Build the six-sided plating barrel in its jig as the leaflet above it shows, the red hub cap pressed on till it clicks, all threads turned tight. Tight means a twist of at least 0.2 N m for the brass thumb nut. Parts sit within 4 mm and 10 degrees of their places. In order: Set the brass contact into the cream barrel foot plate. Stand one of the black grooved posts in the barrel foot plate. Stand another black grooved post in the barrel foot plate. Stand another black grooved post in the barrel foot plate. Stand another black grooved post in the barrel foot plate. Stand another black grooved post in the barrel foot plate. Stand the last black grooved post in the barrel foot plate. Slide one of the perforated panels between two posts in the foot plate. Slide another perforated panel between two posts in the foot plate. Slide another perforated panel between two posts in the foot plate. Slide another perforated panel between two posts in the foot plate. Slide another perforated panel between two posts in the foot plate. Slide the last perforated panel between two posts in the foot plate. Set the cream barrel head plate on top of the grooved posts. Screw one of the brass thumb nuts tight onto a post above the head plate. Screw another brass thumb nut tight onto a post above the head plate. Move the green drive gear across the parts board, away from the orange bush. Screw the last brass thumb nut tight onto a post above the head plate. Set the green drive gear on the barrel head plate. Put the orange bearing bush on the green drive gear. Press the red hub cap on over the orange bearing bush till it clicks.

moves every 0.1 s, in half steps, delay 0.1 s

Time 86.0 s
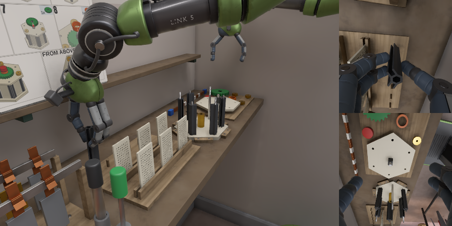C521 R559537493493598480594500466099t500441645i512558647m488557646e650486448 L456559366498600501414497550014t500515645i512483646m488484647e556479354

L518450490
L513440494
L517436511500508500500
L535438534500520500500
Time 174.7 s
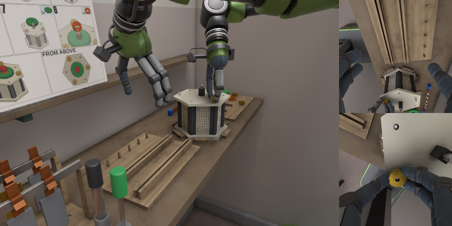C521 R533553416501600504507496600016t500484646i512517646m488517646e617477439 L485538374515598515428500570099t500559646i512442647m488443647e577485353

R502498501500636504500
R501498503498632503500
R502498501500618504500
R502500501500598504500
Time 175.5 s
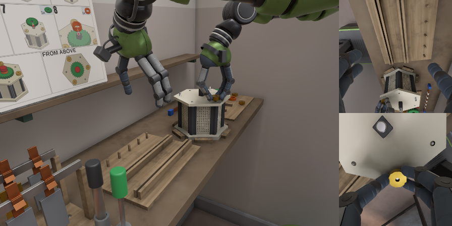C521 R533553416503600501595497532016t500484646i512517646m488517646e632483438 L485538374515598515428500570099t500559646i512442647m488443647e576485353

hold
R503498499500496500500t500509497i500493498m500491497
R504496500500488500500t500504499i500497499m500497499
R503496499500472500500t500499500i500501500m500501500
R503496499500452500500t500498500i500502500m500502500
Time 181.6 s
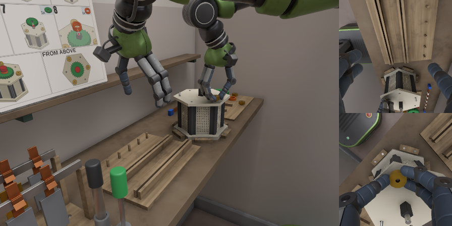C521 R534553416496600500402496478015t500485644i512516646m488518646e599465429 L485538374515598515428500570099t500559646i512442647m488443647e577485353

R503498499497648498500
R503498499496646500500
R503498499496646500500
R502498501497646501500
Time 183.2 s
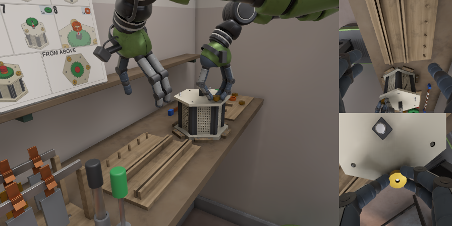C521 R533553417503600501595497532015t500485644i512515645m488518646e632483438 L485538374515598515428500570099t500559646i512442647m488443647e577485353

Rt500524489i500483493m500476490
Rt500526487i500481491m500474488
R503498499500496500500t500514494i500490496m500486495
R504496498500490500500t500500499i500499500m500499500
R506496499500478500500t500499500i500501500m500501500
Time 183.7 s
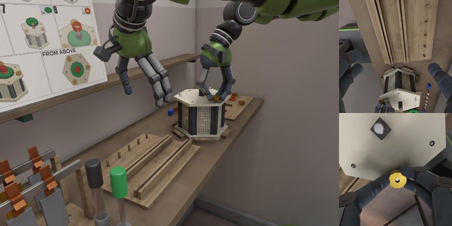C521 R533553417503600501595497532015t500484644i512515645m488518646e633483438 L485538374515598515428500570099t500559646i512442647m488443647e577485353

R504494498500464500500t500498500i500502500m500503500
R504496498500438500500t500498500i500503500m500504500
R504496498500408500500
R504496498500384500500t500499499i500502499m500501500
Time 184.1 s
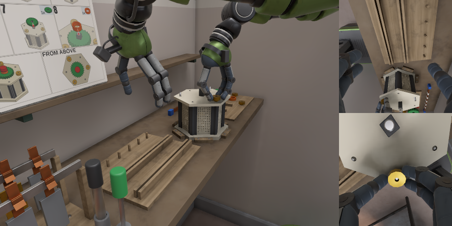C521 R534553416503600502583496556023t500480645i512519646m488522647e631482439 L485538374515598515428500570099t500559646i512442647m488443647e577485353

R502496497499368502500
R504498498497360501500
R503498499497358501500
R504498500498358499500t500498501i500501501
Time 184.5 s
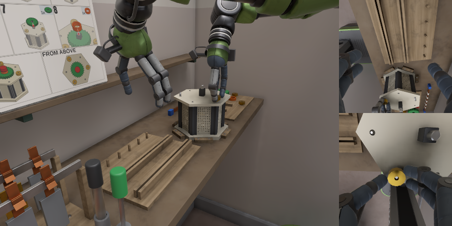C521 R534553416501600504519496598025t500479644i512520645m488522647e620479439 L485538374515598515428500570099t500559646i512442647m488443647e576485353

R504498500498356499500i500502501
R506496501498356499500t500498501i500502501
R508496503498356499500t500498501
R508496503500358500500
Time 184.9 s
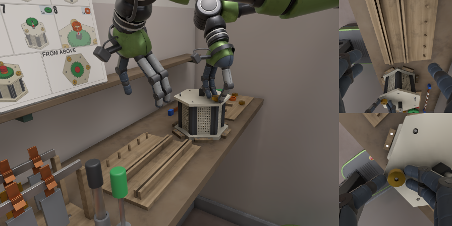C521 R534553416498600502438497579027t500478645i512522646m488522647e606471437 L485538374515598515428500570099t500559646i512442647m488443647e577485353

R507498504501358498500m500501500
R505498503501358498500
R504498505501356498500
R502496504500356500500
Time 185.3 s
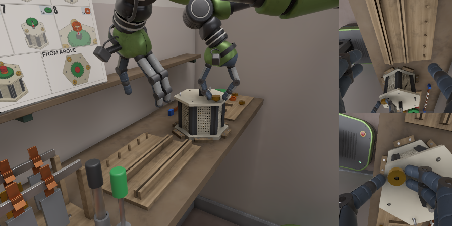C521 R535553417497600500401497515029t500477645i512522646m488523647e600466433 L485538374515598515428500570099t500559646i512442647m488443647e577485353

R502496504501356498500
R501496503502356501500
R502498504502356501500
R502500504502356501500
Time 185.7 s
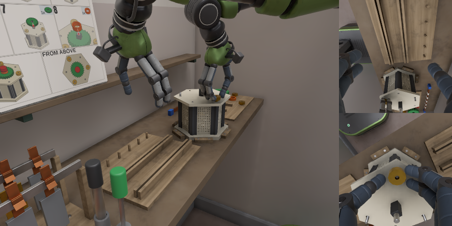C521 R534552417498600497424497435029t500476645i512522646m488523647e601467428 L485538374515598515428500570099t500559646i512442647m488443647e577485353

R501500503503358499500
R499498502503358499500
R500498500502358501500
R500498500501356503500
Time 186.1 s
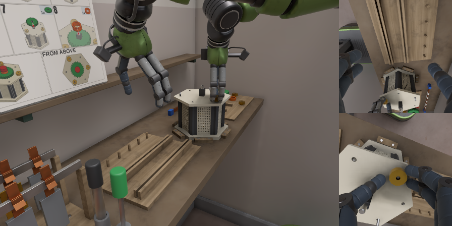C521 R534552417501600497511497401029t500476645i512522646m488523647e617476429 L485538374515598515428500570099t500559646i512442647m488443647e577485353

R500498500501356503500
R501498498499358502500
R501498498499364502500
R502500497499372502500
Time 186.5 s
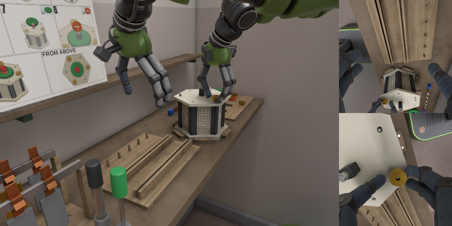C521 R533552417503600498576496435029t500476645i512522646m488523647e626481433 L485538374515598515428500570099t500559646i512442647m488443647e577485353

R501500498501388503500
R503500499500410504500
R503500502500444504500
hold
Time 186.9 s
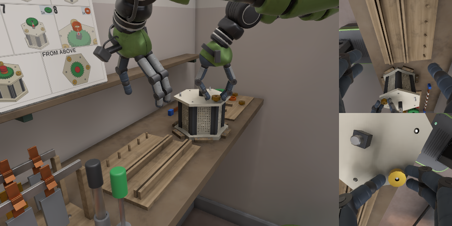C521 R534553417503600500600497504029t500476645i512522646m488523647e633483437 L485538374515598515428500570099t500559646i512442647m488443647e576485353

R503498502500492500500
hold
R503498499
Rt500505500i500496500m500495500
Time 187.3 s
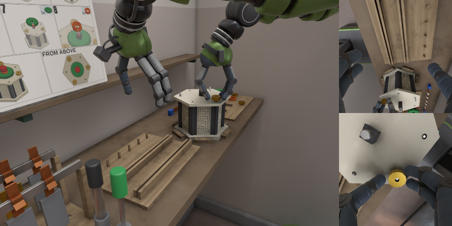C521 R533553417503600500599497511029t500476645i512522646m488523647e633483437 L485538374515598515428500570099t500559646i512442647m488443647e576485353

R503500499500502500500
R504500500500504500500t500505500i500496500m500495500
R504498500500508500500t500505500i500496500m500495500
R504498500500512500500t500505500i500496500m500500499
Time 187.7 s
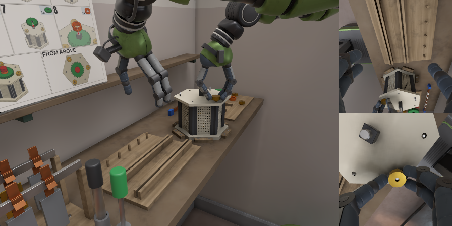C521 R534553417503600500599497510021t500481646i512519646m488520647e633483437 L485538374515598515428500570099t500559646i512442647m488443647e576485353

R503498502500520500500t500500499i500496501m500501500
R503498502500534500500t500507497i500496499m500494498
R503498502500566500500t500518492i500488495m500485495
R501498503500596500500t500520491i500487494m500484494
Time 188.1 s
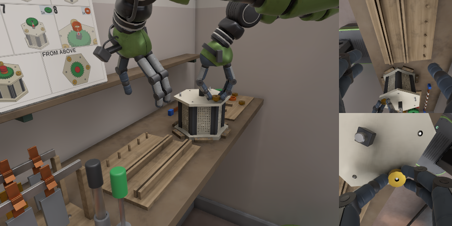C521 R534553417503600500600497495018t500482645i512516647m488518646e633483436 L485538374515598515428500570099t500559646i512442647m488443647e577485353

R502498504500622500500t500522490i500486494m500484494
R502498504502636501500t500524488i500484493m500482493
R504498505502642501500m500481493
R505498503502644501500t500526486i500481491m500479491
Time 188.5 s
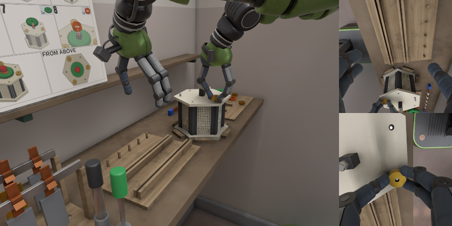C521 R534553417503600497572496430014t500484644i512515646m488517646e625480432 L485538374515598515428500570099t500559646i512442647m488443647e577485353

R505498503502646501500t500527486i500480491m500477490
R505498503503646499500t500527486
R506498501501646498500
R506498501501646498500i500479490m500476490
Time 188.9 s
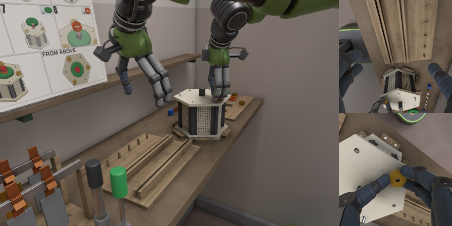C521 R534553417500600497493497400014t500485644i512515646m488517646e611473428 L485538374515598515428500570099t500559646i512442647m488443647e577485353

R504498500501646498500
R504498500501646498500
R506498499500646500500
R506498499498646499500
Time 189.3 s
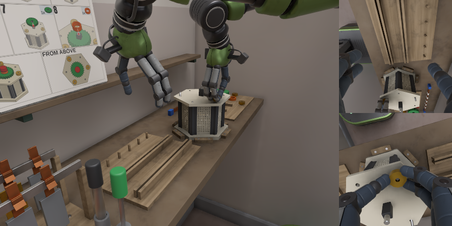C521 R535553417497600498426497433014t500485644i512515646m488517646e602467428 L485538374515598515428500570099t500559646i512442647m488443647e577485353

R506498499498646499500
R504498498498646499500
R504498498498646499500
R503498499497646501500
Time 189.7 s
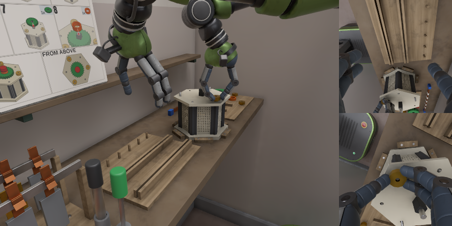C521 R535553416497600502401497513014t500485644i512515646m488517646e599466432 L485538374515598515428500570099t500559646i512442647m488443647e577485353

R501498498497648501500
R501498498496648502500
R501498498496648502500
R500498500496648502500
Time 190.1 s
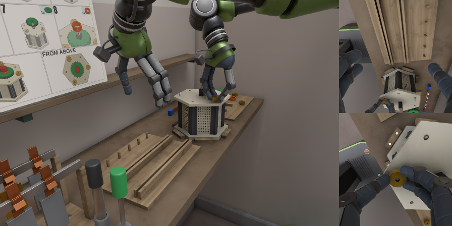C521 R534553416499600504446496584014t500485644i512515646m488517646e609473437 L485538374515598515428500570099t500559646i512442647m488443647e577485353

R502498501496648502500
R502498501498646503500
R501498503498642503500
R502498504498638503500
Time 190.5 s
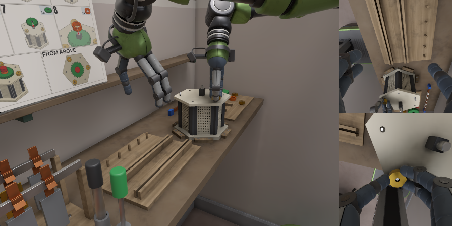C521 R534553416502600504530495595014t500484644i512515646m488516646e623480439 L485538374515598515428500570099t500559646i512442647m488443647e577485353

R502498504499624506500
R502500504499606506500
R503500502500574504500
R503498502500542504500
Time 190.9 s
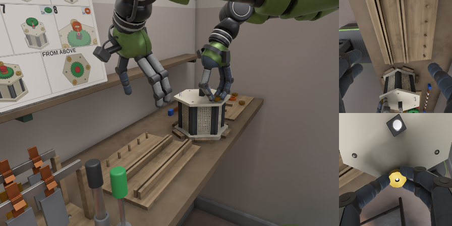C521 R534553416504600501590496543014t500484644i512515646m488516646e632483438 L485538374515598515428500570099t500559646i512442647m488443647e577485353

hold
hold
hold
R504498500499498502500t500525488i500480491m500478490
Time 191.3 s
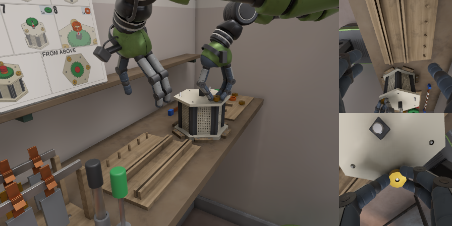C521 R534553416503600501595497531014t500484644i512515646m488516646e633483438 L485538374515598515428500570099t500559646i512442647m488443647e577485353

R504498500499494502500t500513495i500490496m500489496
R504496500499486502500t500499500i500500501m500500501
R503496499500470500500t500499500i500502500m500502500
R502496497500452500500t500498500i500503500m500503500
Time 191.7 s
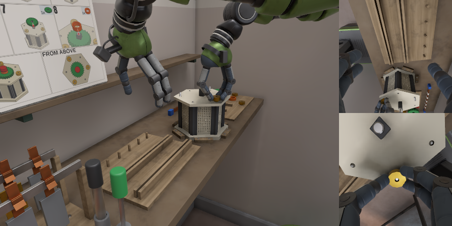C521 R534553417503600501594497534016t500483645i512515646m488517646e633483438 L485538374515598515428500570099t500559646i512442647m488443647e577485353

R502498497500422500500t500498499i500504499m500504499
R502496497499396502500
R502496497499374502500t500498499
R502496497499364502500i500501500m500501500
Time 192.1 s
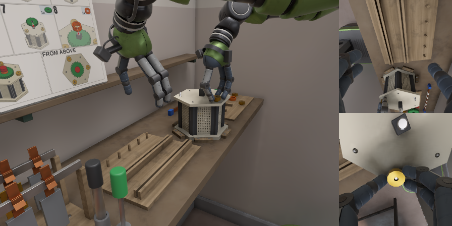C521 R534553416503600503566496575023t500479644i512519645m488521646e628482439 L485538374515598515428500570099t500559646i512442647m488443647e577485353

R504498498499358502500t500500501
R503498499497358501500t500501500
R504498500498356499500t500500501i500501501m500501501
R506496501498356499500t500499501i500502501
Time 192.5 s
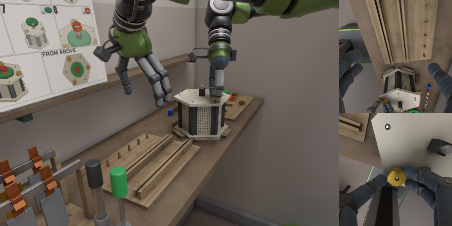C521 R534553416500600504498496600024t500479645i512520646m488521646e619478439 L485538374515598515428500570099t500559646i512442647m488443647e577485353

R506496501498356499500t500498501
R508496503499358497500
R505496503501358498500i500501500
R507498504501356498500t500499500
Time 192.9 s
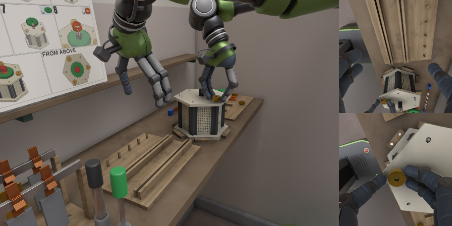C521 R535553416497600502423497564027t500477645i512521646m488522647e605470436 L485538374515598515428500570099t500559646i512442647m488443647e577485353

R505498503500356500500i500501500
R505498503501356498500
R502498504500358500500
R502498504501358498500
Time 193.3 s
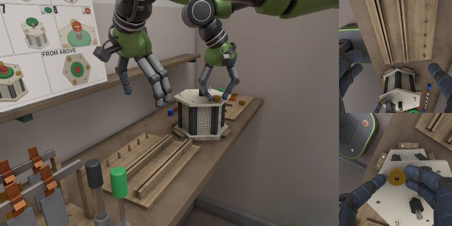C521 R535553417497600499402497483028t500477645i512522646m488522647e599465431 L485538374515598515428500570099t500559646i512442647m488443647e577485353

R502498504502356501500
R501498503502356501500
R501498503502356501500
R499496502502356501500
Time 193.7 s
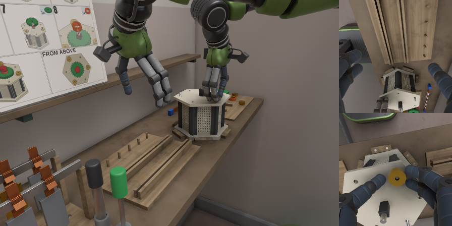C521 R535553417498600497449496414029t500477645i512523646m488522647e606470427 L485538374515598515428500570099t500559646i512442647m488443647e577485353

R499498502502356501500
R499498502502358501500
R500498500502358501500
R501498498501358503500
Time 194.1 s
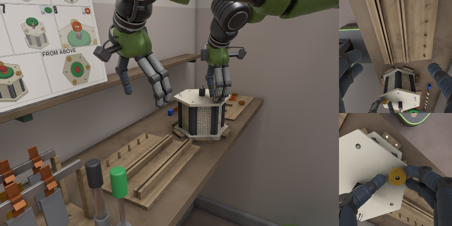C521 R534553417502600497542497409029t500477645i512523646m488522647e622479431 L485538374515598515428500570099t500559646i512442647m488443647e577485353

R501498498499360502500
R503500499499366502500
R501500498499378502500
R503500499500396504500
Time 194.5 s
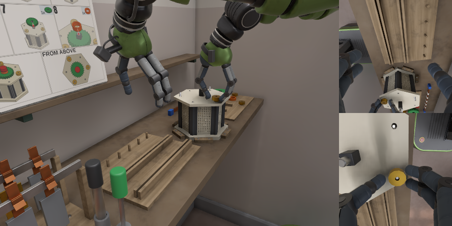C521 R534553417504600499595496470029t500477645i512523646m488522647e631482436 L485538374515598515428500570099t500559646i512442647m488443647e576485353

R503498499500428504500
R503498499501460503500
hold
hold
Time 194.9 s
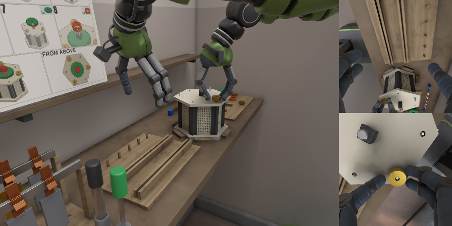C521 R534553416502600501600497510029t500477645i512523646m488522647e633483437 L485538374515598515428500570099t500559646i512442647m488443647e576485353

hold
R503500502t500501500m500499500
R503500502498502499500t500505500i500495500m500494500
R505500503498504499500
R503500502500508500500t500505500m500494500
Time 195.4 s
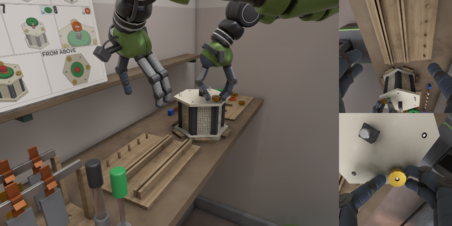C521 R534553417503600500599497511024t500479645i512521646m488520647e633483437 L485538374515598515428500570099t500559646i512442647m488443647e576485353

R504498500500512500500t500502500i500495500m500499500
R503498499500520500500t500499500i500495500
R502498501500532500500t500502499i500499500m500497499
R501498503500562500500t500513495i500493497m500489496
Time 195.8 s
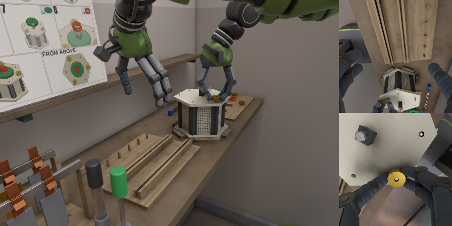C521 R534553417503600500600497505020t500480646i512517647m488518647e633483437 L485538374515598515428500570099t500559646i512442647m488443647e576485353

R501498503500594500500t500522490i500486494m500482493
R501498503502620501500t500522490i500486494m500481492
R501498503502634501500m500480492
R502498504502642501500t500523489i500484493m500477490
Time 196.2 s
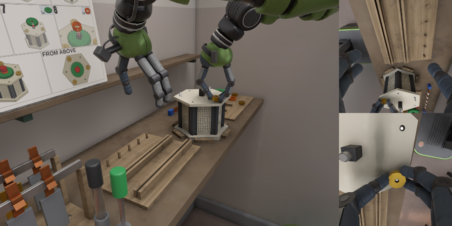C521 R534553417504600498586496449015t500484644i512515646m488518647e628481434 L485538374515598515428500570099t500559646i512442647m488443647e576485353

R502498504502646501500t500525487i500482492m500475489
R503498502502646501500t500526486i500480491m500474488
R505498503503646499500
R505498503501646498500t500526487m500473488
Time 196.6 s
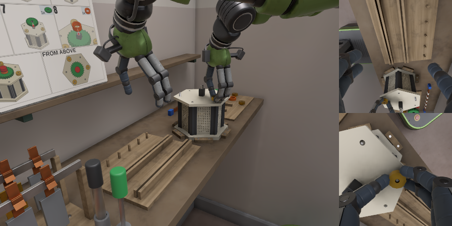C521 R534553417500600496517496402015t500484644i512515645m488518647e615475429 L485538374515598515428500570099t500559646i512442647m488443647e576485353

R506496501501646498500
R506496501501646498500
R506496501501646498500
R506498501499646497500
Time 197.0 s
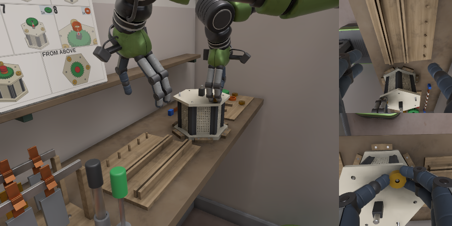C521 R535553417497600498436496424015t500484644i512515646m488518647e603468428 L485538374515598515428500570099t500559646i512442647m488443647e577485353

R506498501499646497500
R506496501498646496500
R506496501497648498500
R504498500497648498500
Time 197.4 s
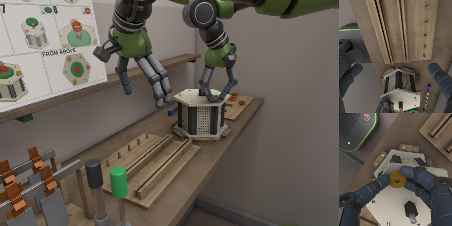C521 R535553416496600501400496500015t500484644i512515645m488518647e599466432 L485538374515598515428500570099t500559646i512442647m488443647e577485353

R506498499498648499500
R503498499498646499500
R503498499496646500500
R503498499496646500500
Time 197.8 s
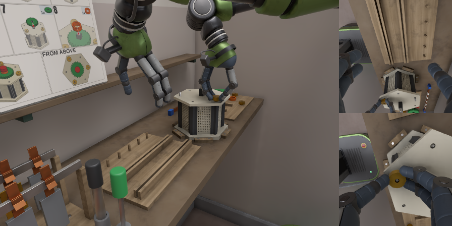C521 R534553416498600504428496569015t500484644i512514645m488518647e605471436 L485538374515598515428500570099t500559646i512442647m488443647e577485353

R503498499496648502500
R503498499497648501500
R503498499498646503500
R503498502498642503500
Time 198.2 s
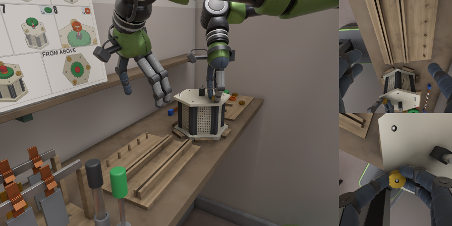C521 R534553416502600504518496598015t500484644i512514645m488517647e622480439 L485538374515598515428500570099t500559646i512442647m488443647e577485353

R503498502498638503500
R503498502498626503500
R504498500498608503500
R504498500500578504500
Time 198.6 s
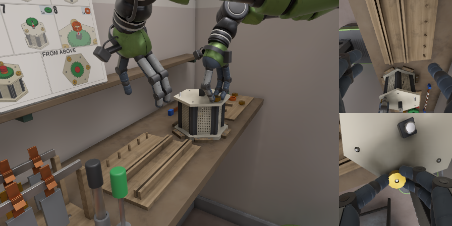C521 R534553417504600502583496556015t500484644i512514645m488517647e631483439 L485538374515598515428500570099t500559646i512442647m488443647e577485353

R504498498500544504500
R504498498
hold
hold
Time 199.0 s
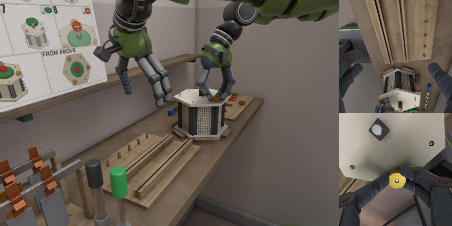C521 R534553417503600501595497532015t500484644i512514645m488517647e633483438 L485538374515598515428500570099t500559646i512442647m488443647e577485353

hold
R504496498499494502500t500514495i500490497m500486495
R504496498499486502500t500499500i500499500m500499500
R504496498499470502500t500499500i500501500m500501500
